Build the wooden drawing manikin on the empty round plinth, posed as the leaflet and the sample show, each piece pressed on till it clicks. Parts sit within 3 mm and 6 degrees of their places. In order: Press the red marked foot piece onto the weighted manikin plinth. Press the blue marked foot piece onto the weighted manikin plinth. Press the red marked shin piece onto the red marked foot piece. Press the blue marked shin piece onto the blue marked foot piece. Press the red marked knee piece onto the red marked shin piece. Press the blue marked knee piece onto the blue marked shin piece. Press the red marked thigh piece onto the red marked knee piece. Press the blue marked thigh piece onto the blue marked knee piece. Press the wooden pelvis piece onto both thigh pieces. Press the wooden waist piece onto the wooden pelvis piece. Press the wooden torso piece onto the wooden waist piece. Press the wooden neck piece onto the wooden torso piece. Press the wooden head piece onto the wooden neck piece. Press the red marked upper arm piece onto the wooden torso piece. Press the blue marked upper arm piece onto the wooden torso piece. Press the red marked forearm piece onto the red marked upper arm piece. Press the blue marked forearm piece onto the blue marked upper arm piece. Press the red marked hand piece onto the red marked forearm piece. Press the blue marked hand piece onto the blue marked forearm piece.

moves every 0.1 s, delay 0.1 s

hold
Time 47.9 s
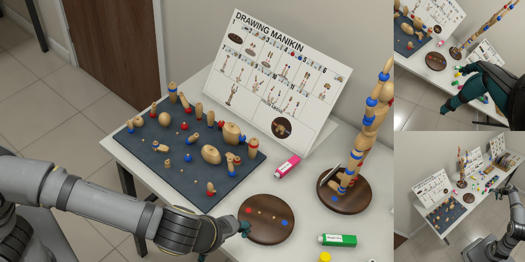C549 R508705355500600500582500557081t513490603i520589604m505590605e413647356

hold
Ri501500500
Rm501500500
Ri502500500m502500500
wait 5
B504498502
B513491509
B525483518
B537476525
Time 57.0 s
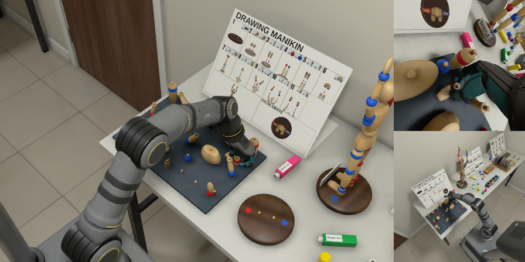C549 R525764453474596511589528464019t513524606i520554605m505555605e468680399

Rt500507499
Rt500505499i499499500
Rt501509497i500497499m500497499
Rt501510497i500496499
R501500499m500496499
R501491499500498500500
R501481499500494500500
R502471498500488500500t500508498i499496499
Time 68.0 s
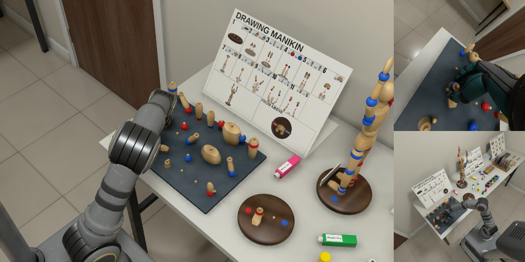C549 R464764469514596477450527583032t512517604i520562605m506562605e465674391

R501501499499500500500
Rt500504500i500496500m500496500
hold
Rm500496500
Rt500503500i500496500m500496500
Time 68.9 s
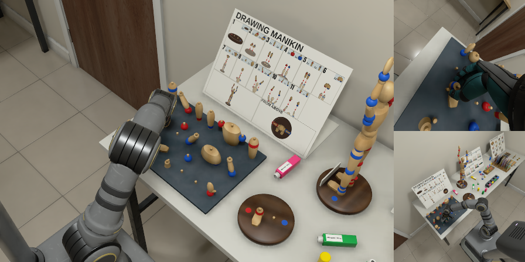C549 R464764468514596476450528582020t513522604i520554605m506554605e465674391

Rt500504500i500496500m500501500
Ri500501500
Rt500502500i500499500m500498500
Rt501506499i499497499m500495499
Ri499495499
Rt501508498i499495499m500495498
R501494499500501500500
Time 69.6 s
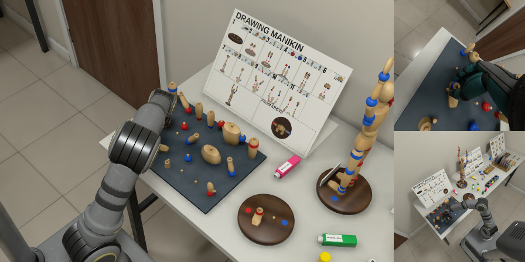C549 R464764468514596476450528582018t513523605i520553605m506554606e465674392

R502483499500502500500
R508470494500506500500
R518461487500511500500
R531463477500517500500
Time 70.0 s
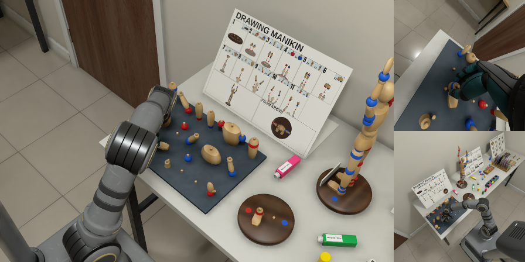C549 R466756466513596475456528585017t513523604i520552605m506553605e462671387

R540471470500520500500
R545483466500522500500
R546492465500522500500
R545496466500522500500
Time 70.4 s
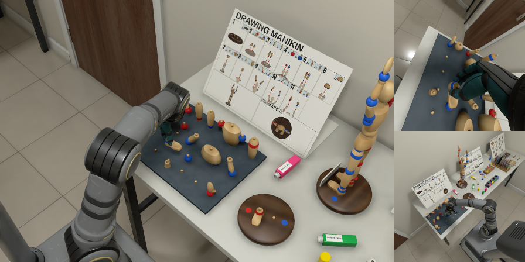C549 R479748456507596473477528593017t513523604i520552605m506553605e455666378

R544498468500522500500
R542498469500522500500
R541499469499522500500
R540499469499522500500
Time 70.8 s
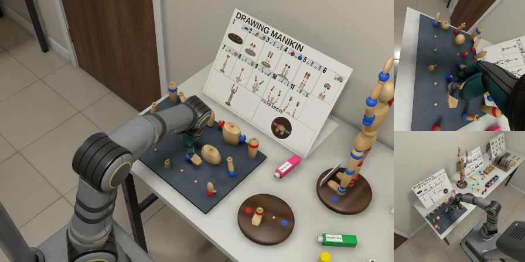C549 R495747444499596473504527596017t513523604i520552605m506553605e453665375

R540499470499522500500
R539499470500522499500
R540499470500522499500
R540499470500522500500
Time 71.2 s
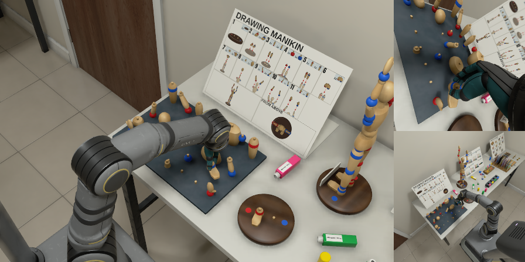C549 R509747433491596474530528591017t513523604i520552605m506553605e453665373

R541498469500523500500
R542498468500523500500
R543498467500522499500
R545500466500522499500e518505494
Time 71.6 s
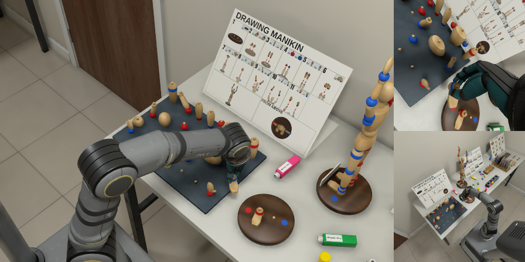C549 R523746422484596478555528579017t513523604i520552605m506553605e458666372

R547502464500522499500
R546510464500521500500
R543519466499519500500
R533525475499515500500
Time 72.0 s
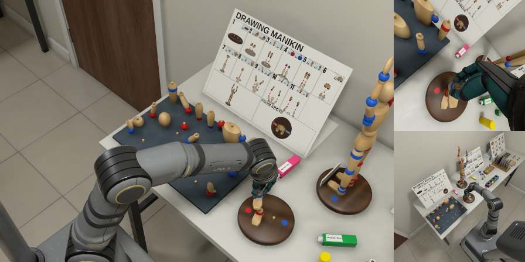C549 R540748409479596483574527561017t513523604i520552605m506553605e466669370

R519527485500510499500t500507498i500497499
R508521494500506499500
hold
hold
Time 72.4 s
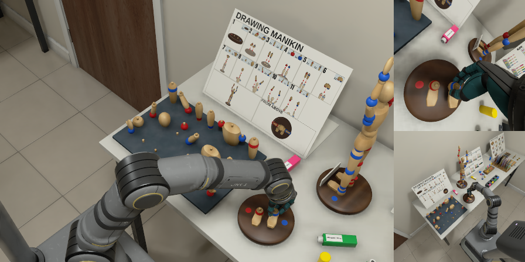C549 R547757403477596485582528551017t512523604i520552605m506553605e471672370

R500500501
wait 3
R500500500
R501502500500500502500
R501505501500500504500
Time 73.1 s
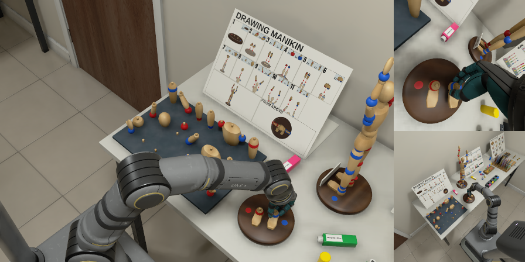C549 R547757404476596485582528551017t512523604i520552605m506553605e472672370

R501506501500500505500
R501506501
R501505500
R500506500
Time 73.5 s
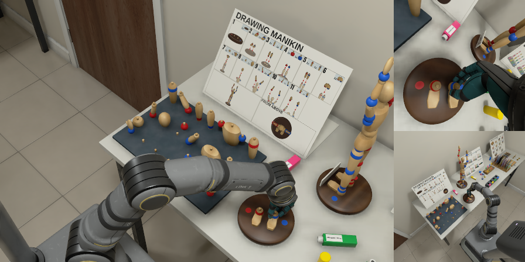C549 R547760404472595485580531551017t512523604i520552605m506553605e474673370

hold
R500502500
hold
R500500500
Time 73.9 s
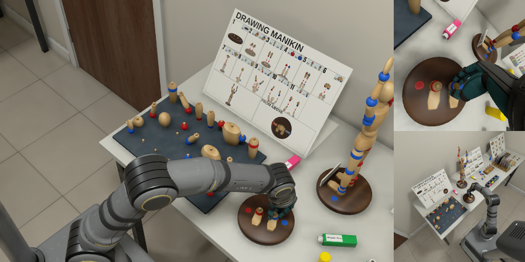C549 R547761404472595485580531551017t512523604i520552605m506554605e475674370

hold
Rm499495498
R500501500t502513496i499495498m499492497
R500504500501499500500t502519494i498492497m499490496
R500506500
R500508500
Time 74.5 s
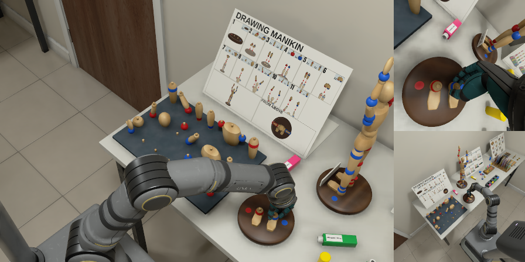C549 R547761404473595486580531551016t513523604i520551605m505553605e475674370

R500509500500500500500i499493498
R500511500
R501500500
R500500500
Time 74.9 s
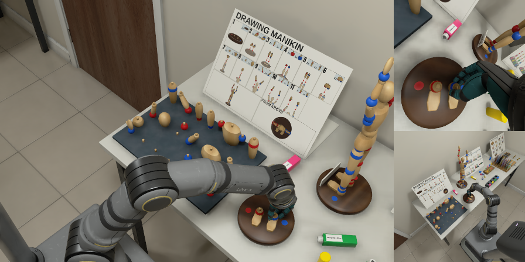C549 R547762404473595486580530551016t513523604i520550604m505552604e475674370

hold
hold
hold
hold
Rt501518495
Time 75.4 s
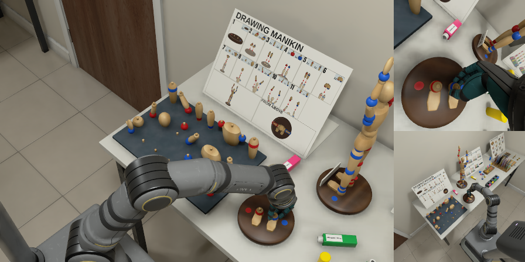C549 R547761404473595486580530551017t513523605i520551605m505552605e475674370

R500501499t501508498i500497499m500496499
Rt500499500i500501500m500501500
Rt500499500
Rt500498500i500502500m500502500
R500500500t500498500i500502500m500503500
Rt500496500i500504500m500504500
Rt500495500i500508500m500506500
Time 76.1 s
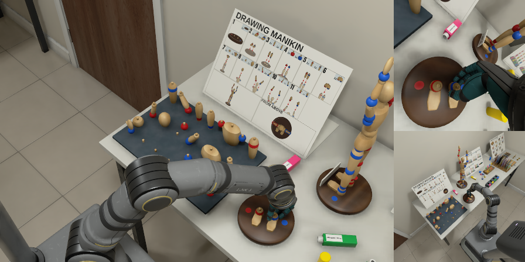C549 R547762404473595486580531551024t513519605i520555605m505556605e475674370

Rt500497500i500506500
R500500500t500499500i500505501
Rt500501500i500504501m500503501
Ri500504501
R500500500
R502493502i500505501
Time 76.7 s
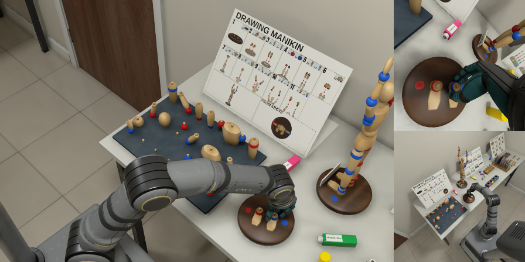C549 R547761404473595486580530551029t513518605i520559605m505560605e475674370

R504483505500499500500i501505500m501502500
R501473517501497499500t500498500i500504500m500503500
R493467531502494498500i500501500m500502500
R483470544503492497500
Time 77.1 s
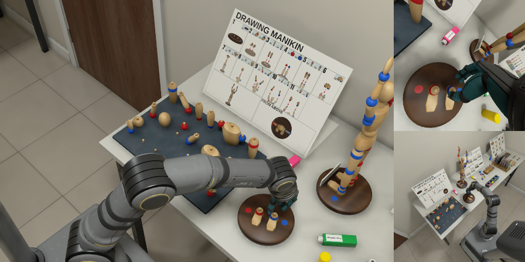C549 R547753409474596486579529555035t513517605i520564606m505563605e472672371

R475476551503491497500i500499500
R470484555504491497500
R468488556504490497500
R467491556504489496500
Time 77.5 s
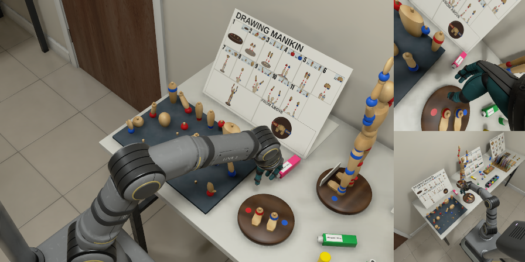C549 R537746429480597488573523564035t513516605i520563606m505563605e467670375

R466492555504488496500
R466492555505488496500
R467491555505488496500
R467492555505488496500
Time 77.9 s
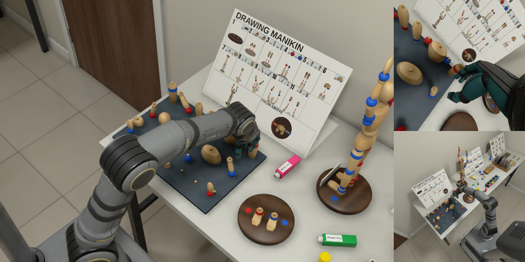C549 R523743452488599490562515577035t513516605i520563606m505563605e464669379

R467492555505488496500
R466492555505489496500
R467491555504489496500
R467492555504489496500
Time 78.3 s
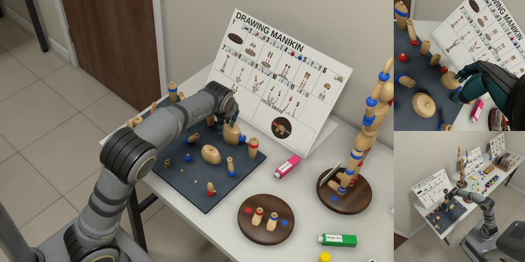C549 R513740470494600494552509585035t513516605i520563606m505563605e464671385

R467494555504490496500
R468499554504491497500
R469504551504492497500
R476512539503494498500
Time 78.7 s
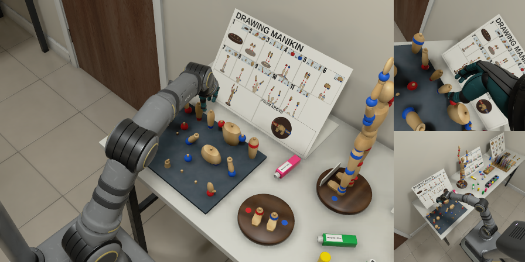C549 R501739490498600497542503591035t513516605i520563606m505563605e464675395

R485518524503496498500
R494516510
R499509503501499500500
hold
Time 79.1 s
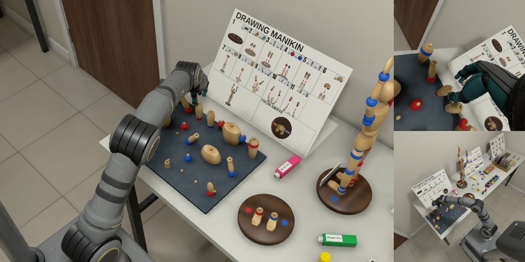C549 R497745496500600500538500592035t513516605i520563606m505563605e464678400

hold
hold
R501508499501500500500
R501517499t500503500i500497500m500497500
R501522499t500504499m500498499
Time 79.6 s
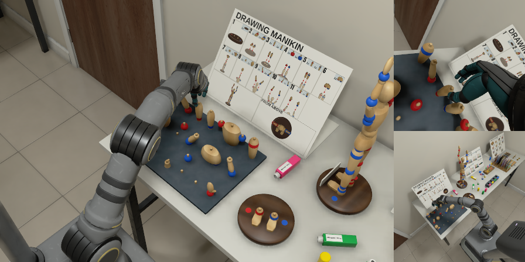C549 R497748496500600500538500592034t513516605i520563606m505563605e465679400

R500519499t500502500m500498500
R500512499t500503500i500498500m500498500
Rt500500501m500499500
hold
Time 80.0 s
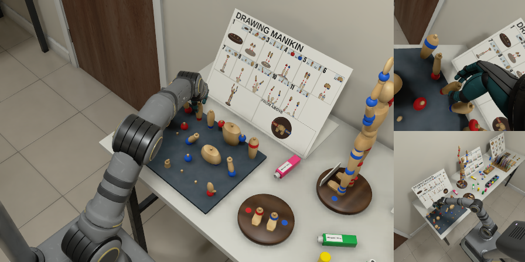C549 R497753496500600500538500592028t513520604i520560606m505560605e465680401

Rt500502500i500497500m500497500
Rt500506500i500494500m500495500
hold
Rt500505500i500494500m500495500
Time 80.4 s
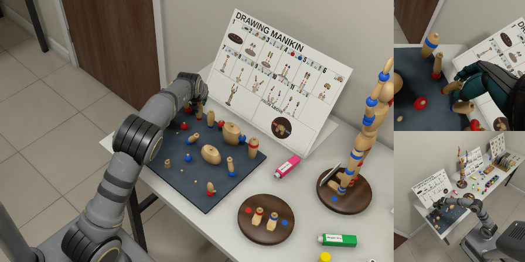C549 R497753496500600500538500592020t513523605i520555606m505556605e465680401

Rt500500499i500498500m500495500
Rt500505498i500497499m500499499
Rt501510497i499496498m500498498
Rt501513497
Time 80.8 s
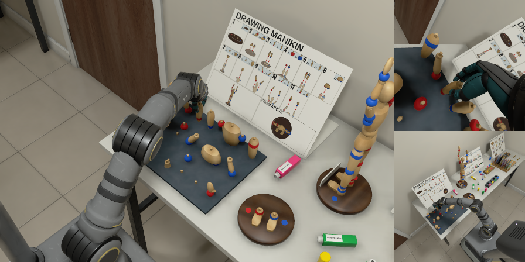C549 R497753496500600500538500592019t513523604i520554605m505555605e465680401

R501497500t501511498i499496499m500497499
R501488500i499495499m500496499
R501475499t501509498
R502458495i499494498
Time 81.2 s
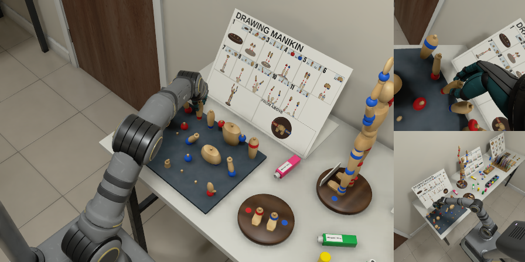C549 R497748496500600500538500592018t513525604i520554606m505555605e465679400

R505447488
R511447475
R517454463
R523470451
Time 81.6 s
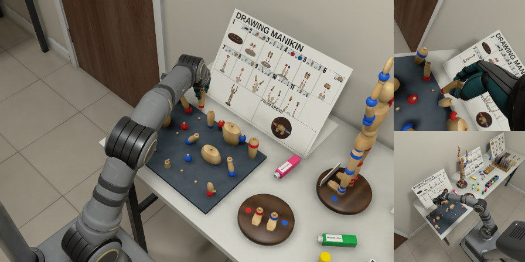C549 R502730486500600501538499592017t513525605i520554605m505555605e462673392

R526484444
R528496440
R528502439
R529505438
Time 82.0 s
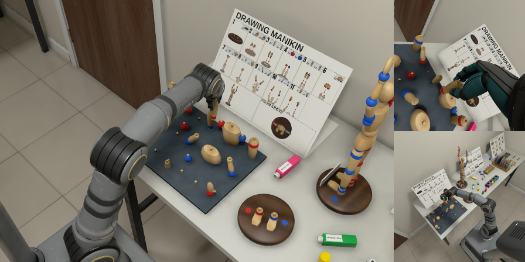C549 R510727468500600501538499592017t513525605i520554605m505555605e458667379

R529505438
R528505439
R528505439
R528505439
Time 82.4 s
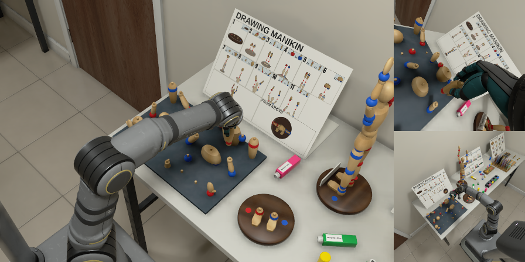C549 R520729445500600501538499592017t513525605i520554605m505555605e453664372

R528505439
R528506439
R528508440499500500500
R527513443e512502487
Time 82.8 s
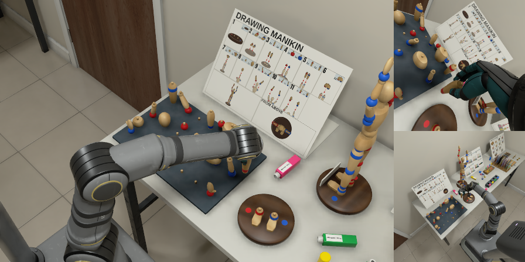C549 R530731423500600501538499592017t513525605i520554605m505555605e453664369

R524518448
R517522463
R510523479
R504516492
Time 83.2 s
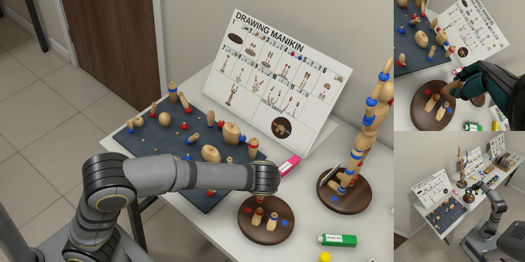C549 R537739408500600501538500592017t513525605i520554605m505555605e458665364

hold
R500502500
hold
hold
hold
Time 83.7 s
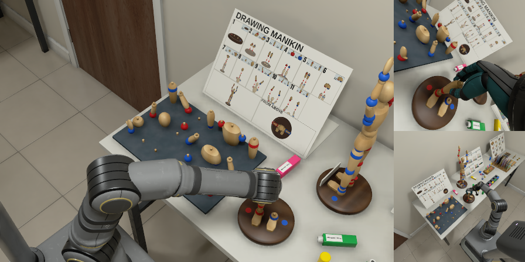C549 R537741407500600500538500592017t513525605i520554605m505555605e459666364

hold
R500501500500500499500
R499503500501500498500
R499505499
R499505499
R500506500
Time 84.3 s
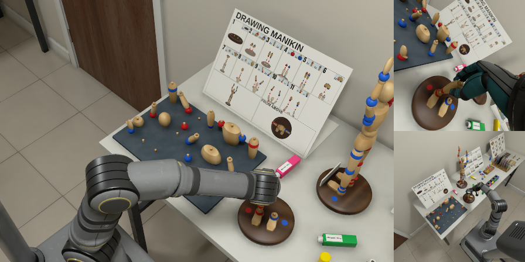C549 R537742407502600501538498592017t513525605i520554605m505555605e459666364

R500506500
R501505500
R501503500
hold
